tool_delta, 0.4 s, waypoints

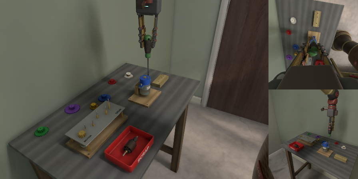R 51 284 802, -1 100 0, 93 1 -37, 32. Camera 550, -2 55 84, 100 3 0

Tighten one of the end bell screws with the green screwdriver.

R501504505499500609468
